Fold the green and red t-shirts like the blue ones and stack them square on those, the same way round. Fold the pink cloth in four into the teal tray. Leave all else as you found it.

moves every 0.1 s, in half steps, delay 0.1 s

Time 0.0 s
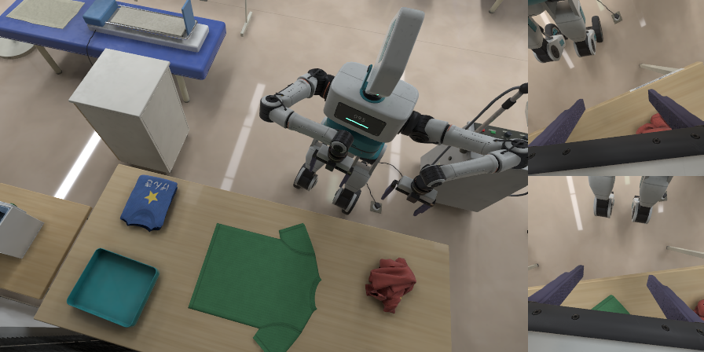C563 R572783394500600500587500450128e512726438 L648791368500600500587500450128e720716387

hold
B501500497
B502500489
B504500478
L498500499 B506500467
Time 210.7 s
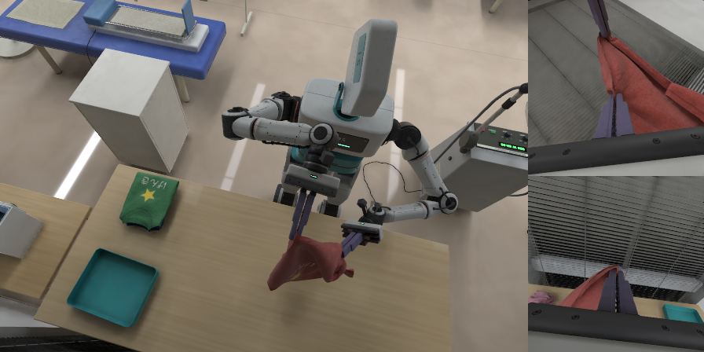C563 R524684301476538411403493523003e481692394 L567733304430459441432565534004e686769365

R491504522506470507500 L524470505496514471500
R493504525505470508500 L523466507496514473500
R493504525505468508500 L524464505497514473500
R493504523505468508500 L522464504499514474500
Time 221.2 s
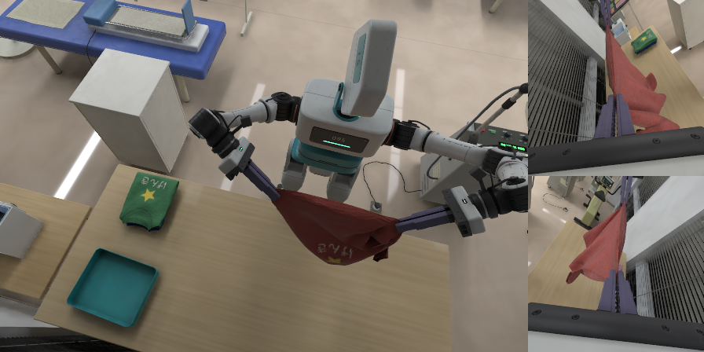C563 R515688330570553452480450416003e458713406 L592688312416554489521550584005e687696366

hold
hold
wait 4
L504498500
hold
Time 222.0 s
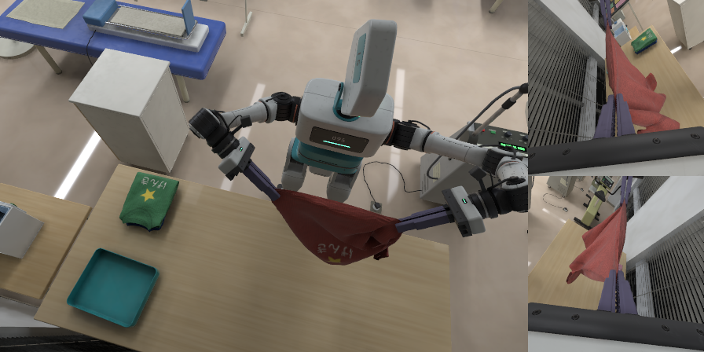C563 R515688330570553452480450416003e458713406 L592688312416554489521550584005e687696366

L507500498
L510500497
L510500497
L510500497
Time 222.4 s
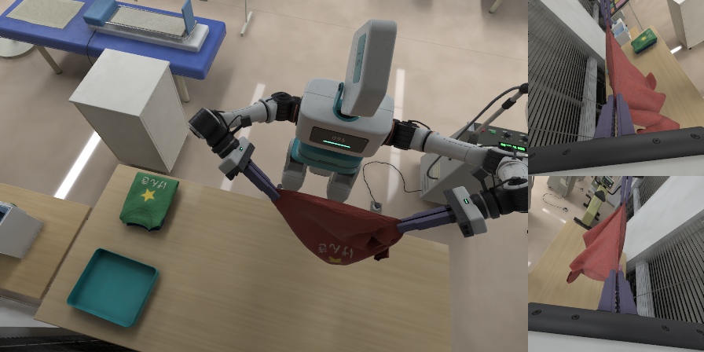C563 R515688330570553452480450416003e458713406 L593688311416553489521550584005e687697366

L510500497
L509500499
L509500499
L507500498
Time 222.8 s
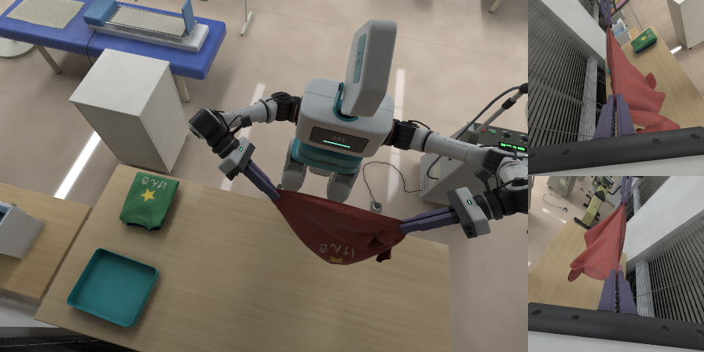C563 R515688330570553452480450416003e458713406 L595688311416553489521550584005e687697367

hold
hold
hold
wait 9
R501498498501508498500 L494506500494498504490
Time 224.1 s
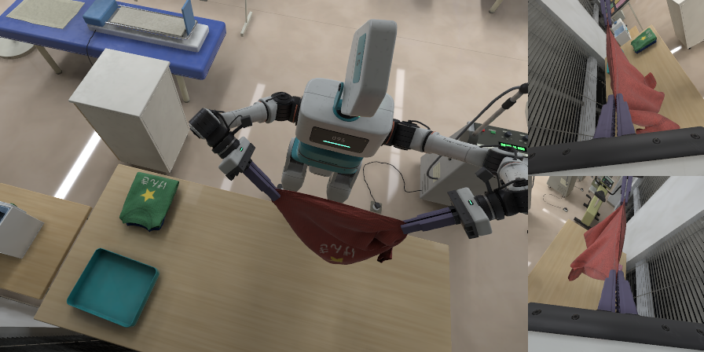C563 R515688330570553452480450416003e458713406 L595688311416553489521550584005e687697367

R507498494503516497500 L482514502490498509500
R511498489505524493500 L471520502483498515500
R513496483506528490500 L465526502476498517500
R513496482506532490500 L463530503473498520500
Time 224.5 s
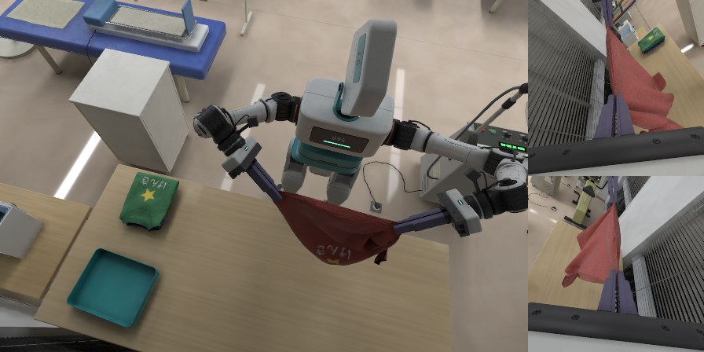C563 R517688328564552443464454419003e457713408 L589692311412544481514562578004e693703368

R513496482504532489500 L467530502475498520500
R512498481504532489500 L475532499477498521500
R508498479504532489500 L480532497479496520500
R504498478504532489500 L485534494480494518500
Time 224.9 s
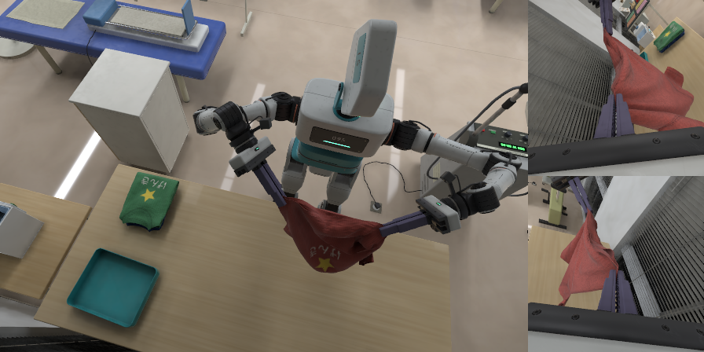C563 R519687323552549430441461429003e456711410 L583699310407526473502575566004e699713371

R502496479504532489500 L490534494483494517500e520528516
R500498478502532488500 L490536492485494516500
R500498477502532488500 L490536492485494516500
R500498477502532488500 L490536492485494516500
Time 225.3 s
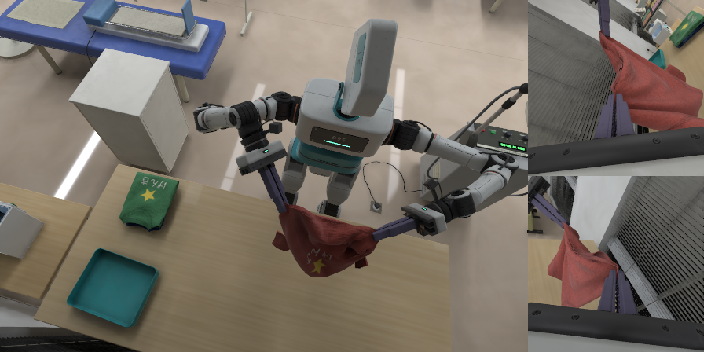C563 R519686319538547420423469445003e457708410 L581707309406511467489582556004e703720374

R502498477502532488500 L491534490485492516500
R502496477500532489500 L488534491489492517500
R502498477498532489500 L486534492491492518500
R503498480497530490500 L486532492494492517500
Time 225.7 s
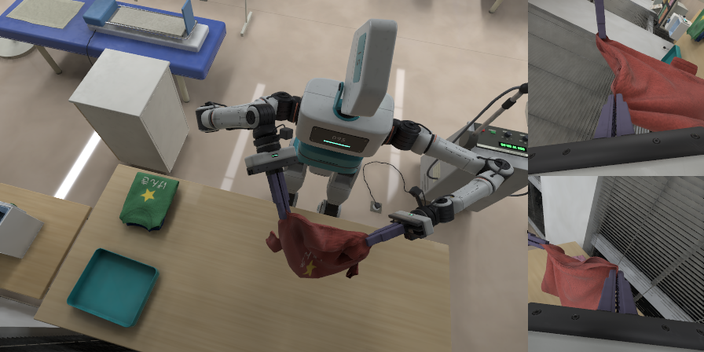C563 R520686313522545413409476465003e460704407 L578715307408495461476585547004e703728373

R505498482497526490500 L485530494494492515500
R505496482497526490500e521476489 L487530495493492512500
R505498481499528491500 L484532496494492515500
R506496479497530490500 L482532495495492518500
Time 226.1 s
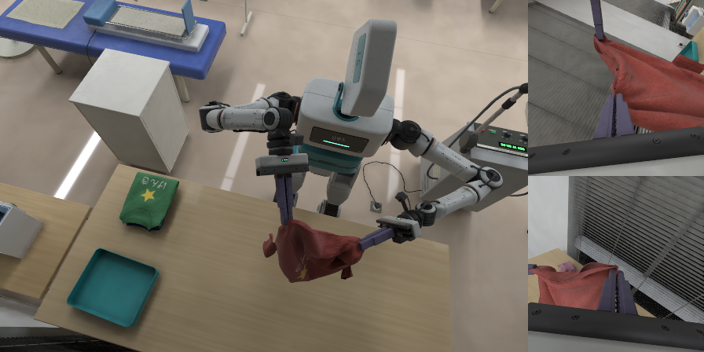C563 R521685309507543410403482484003e465700404 L575721306412484456464584542004e701741370

R506496474495530492500 L479534492500488523500
R506496474495532492500 L477538493502486529500
R507496475495532492500 L476538495503484531500e452592490
R510494474493532491500 L476538495506484530500e446588494
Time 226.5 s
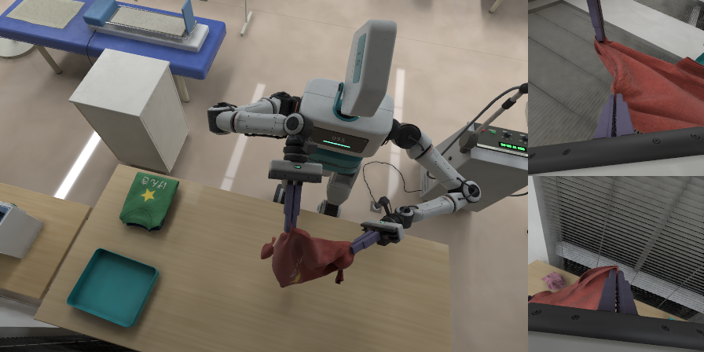C563 R522685304488540409401489508003e474694398 L570729304421467447444574537004e693761367

R509496476493534491500 L474534496506484530500e438590500
R506498479495532492500 L476530495506484528500e431588506
R507496481495526496500 L477524493509484527500
R508496486496520499500 L477520493511482526500
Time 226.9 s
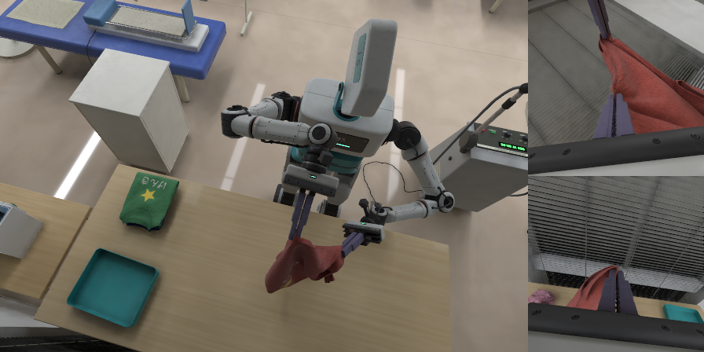C563 R524684299470537412405495531003e485690392 L565735303437455437426558533004e678780368

R508498486497518497500 L479518494514480525500
R508498486497518497500 L479518492514480525500
R507498488496518499500 L479516492514482525500
R508498490496518499500 L479516494514482525500
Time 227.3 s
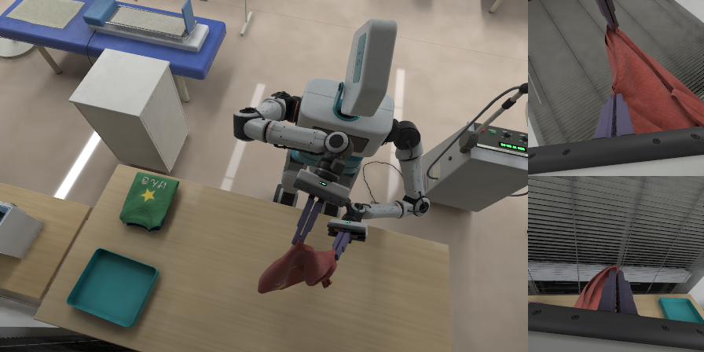C563 R526684296458536417410498544003e495688388 L561739301456452424412540526004e660792370

R508498490496518499500 L480514497514482525500
R508498490498518499500 L479514498514480525500
R509498488498516499500 L479514498516478521500
R509498488498516499500 L478512500517476517500
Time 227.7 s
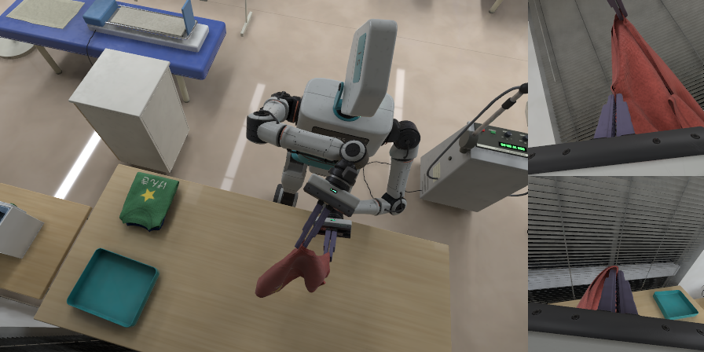C563 R528683294448536422417500556003e505686386 L556742301477455414403521515004e640799375

R508498490498514499500 L476512501518476513500
R510498491497514501500 L475512503519474512500
R508498490497514501500 L475512503520474510500e404488517
R508498490499514502500 L477510504518474509500e412478507
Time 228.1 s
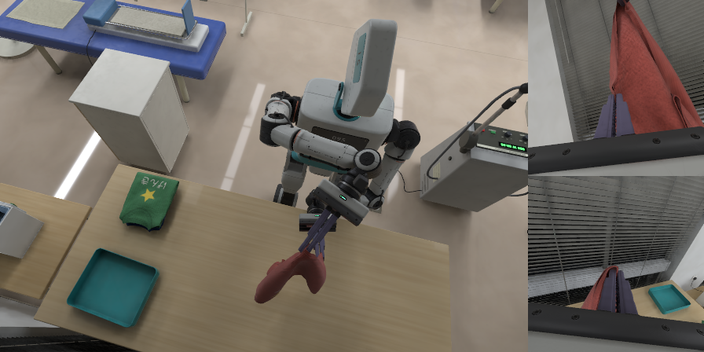C563 R529683291439535428424500565003e516686384 L551745301498466406401511498004e619799379

R507498494499510502500 L481508505514480508500e429478505
R505498498497506501500 L485504505510486506500
R503498499 L492502503505494504500
R503500499500502500500
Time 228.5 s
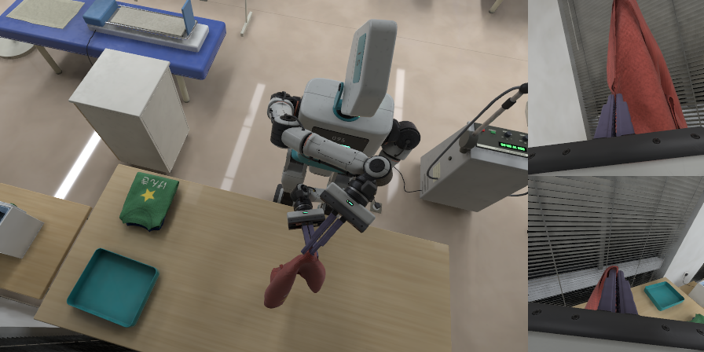C563 R530683290435534432427500569003e522687383 L548746302511474404401507487004e607795381

hold
R500500500
hold
hold
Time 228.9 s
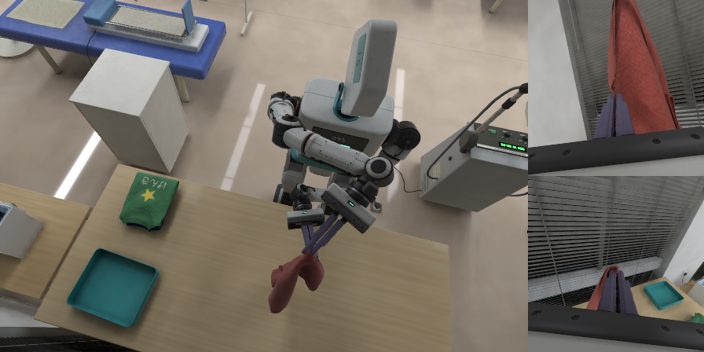C563 R530683290435534432428500569003e522687383 L548746302510474404401507488004e608795381

L500500500500498500500
hold
hold
hold
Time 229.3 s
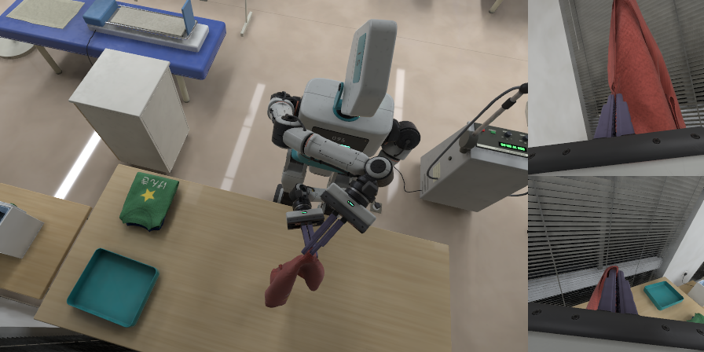C563 R531683290435534432428500569003e522687383 L548746302511474404401507487004e607795381

hold
hold
hold
hold
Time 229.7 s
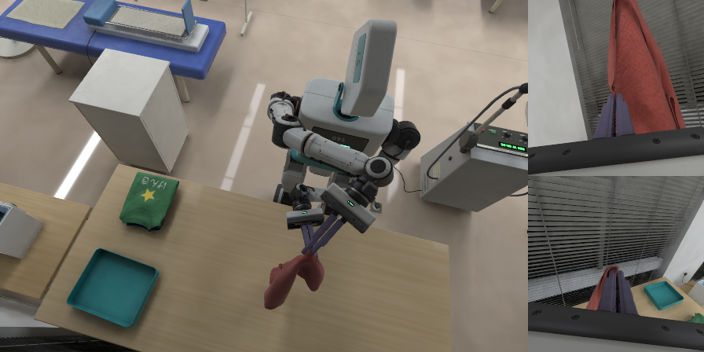C563 R531683290435534432428500569003e522687383 L548746302511474404401507487004e607795381

hold
hold
hold
hold
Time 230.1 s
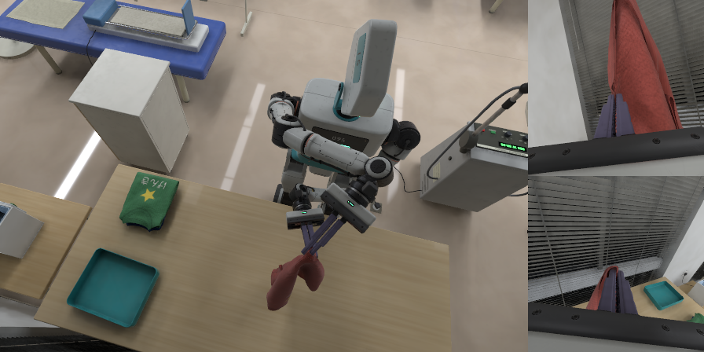C563 R531683290435534432428500569003e522687383 L548746302511474404401507487004e607795381

hold
hold
hold
hold
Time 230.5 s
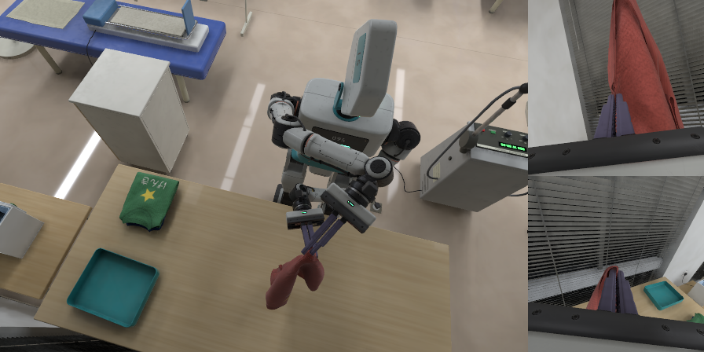C563 R531683290435534432428500569003e522687383 L548746302511474404401507487004e607795381

hold
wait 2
L500504500
L500506500
L500508500
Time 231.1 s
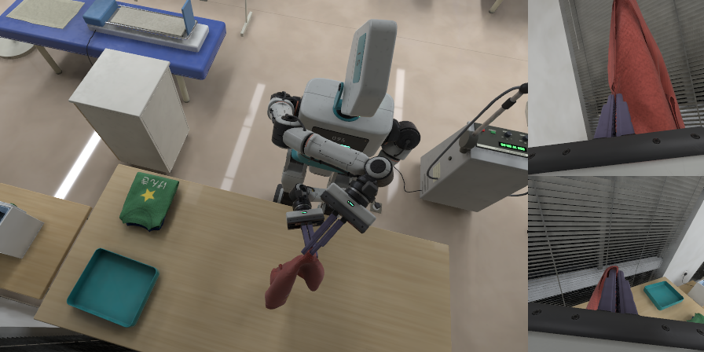C563 R531683290435534432428500569003e522687383 L548746302511474404401507487004e607795381

L500510500
L500510500
L500508500
L500506500
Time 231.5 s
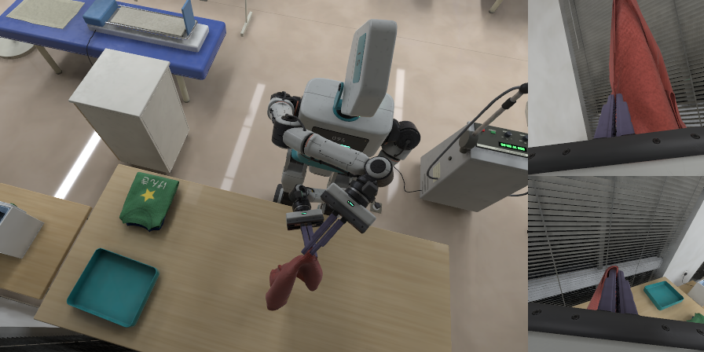C563 R531683290435534432428500569003e522687383 L548748302511474404401507487004e608795381

L500506500
hold
hold
hold
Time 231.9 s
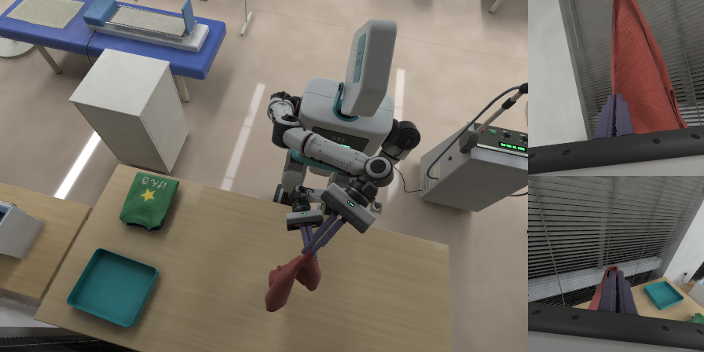C563 R531683290435534432428500569003e522687383 L547749302511474404401507487004e608796381

L502500501500500500511
hold
hold
hold
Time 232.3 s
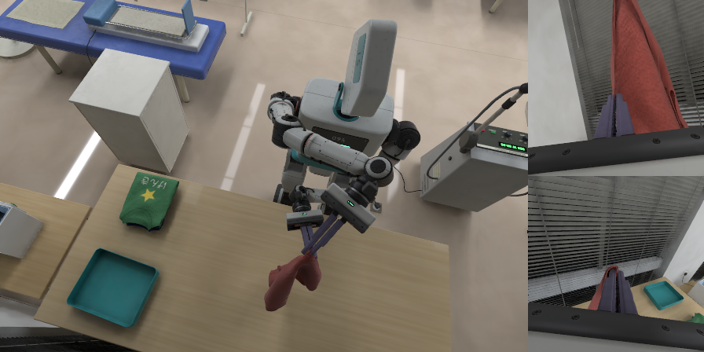C563 R531683290435534432428500569003e522687383 L548749302511474404401507487004e608796381

hold
hold
hold
hold
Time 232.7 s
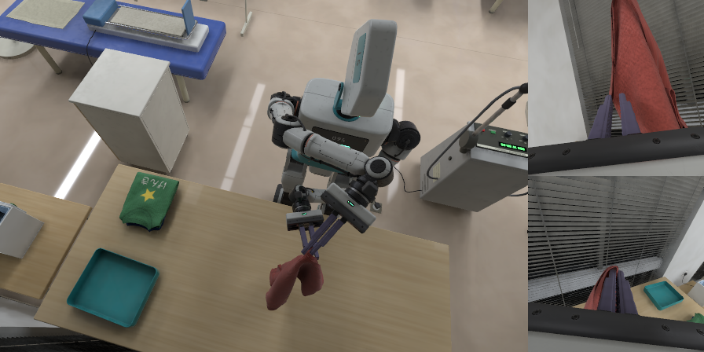C563 R531683290435534432428500569003e522687383 L548749302511474404401507487015e608796381

hold
hold
hold
hold
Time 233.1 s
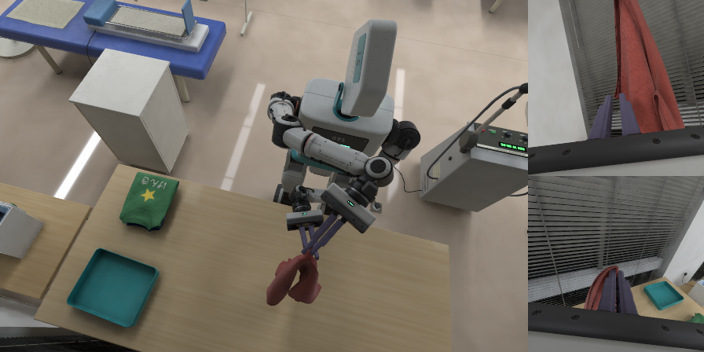C563 R531683290435534432428500569003e522687383 L548749302511474404401507487015e608796381

hold
hold
hold
hold
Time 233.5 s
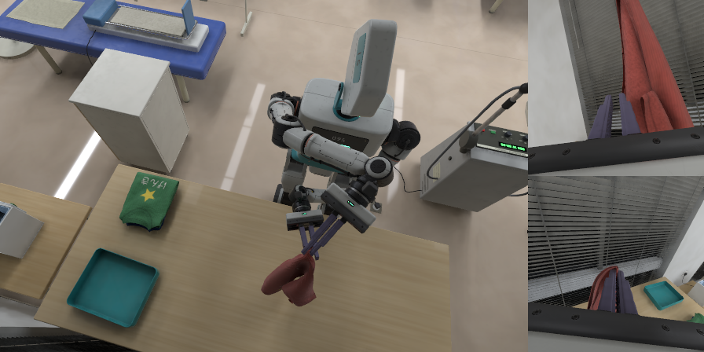C563 R531683290435534432428500569003e522687383 L548749302511474404401507487015e608796381

hold
hold
hold
hold
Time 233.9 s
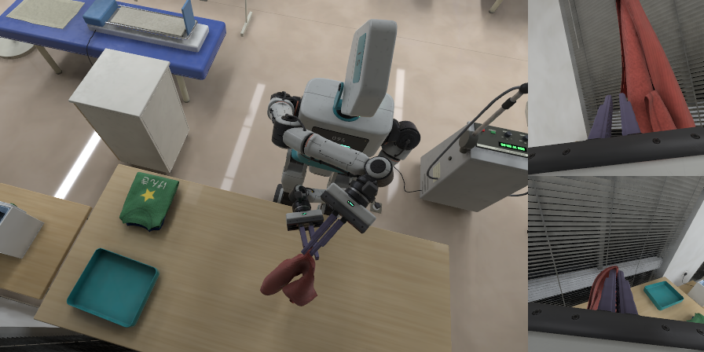C563 R531683290435534432428500569003e522687383 L548749302511474404401507487015e608796381

hold
hold
hold
hold
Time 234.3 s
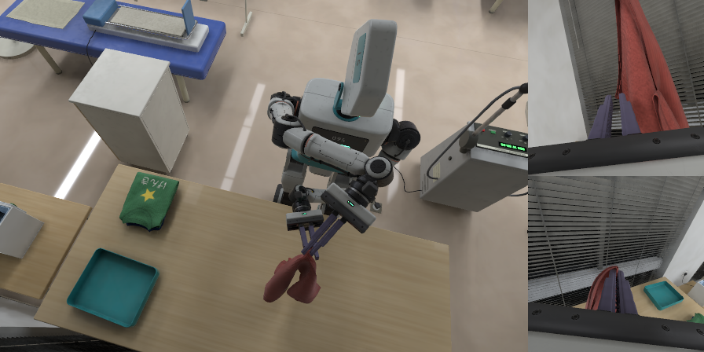C563 R531683290435534432428500569003e522687383 L548749302511474404401507487015e608796381

hold
hold
hold
hold
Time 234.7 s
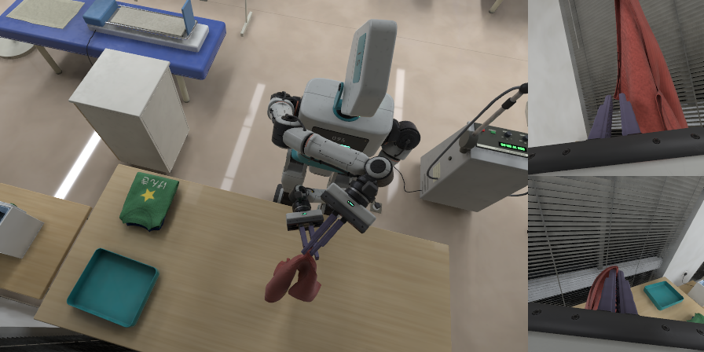C563 R531683290435534432428500569003e522687383 L548749302511474404401507487015e608796381

hold
hold
hold
hold
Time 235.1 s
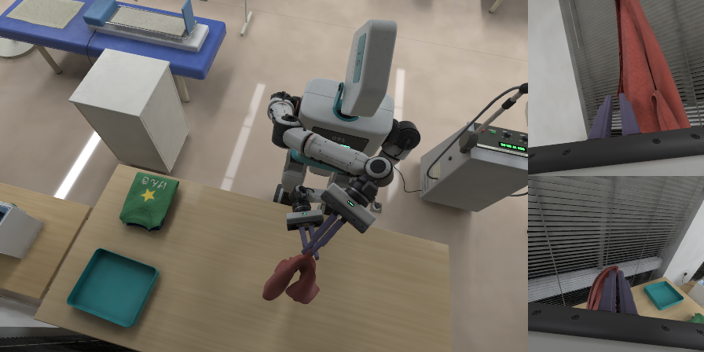C563 R531683290435534432428500569003e522687383 L548749302511474404401507487015e608796381

hold
hold
hold
hold
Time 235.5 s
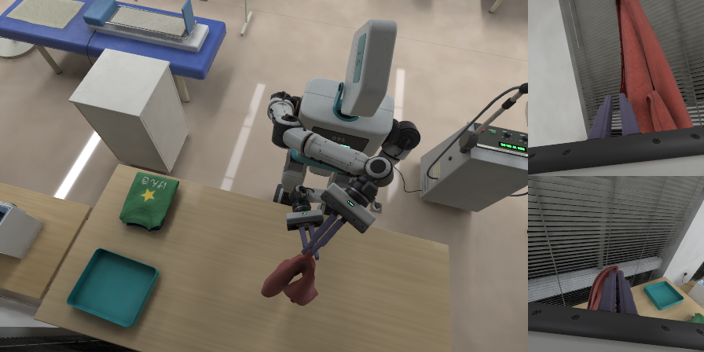C563 R531683290435534432428500569003e522687383 L548749302511474404401507487015e608796381

hold
hold
hold
hold
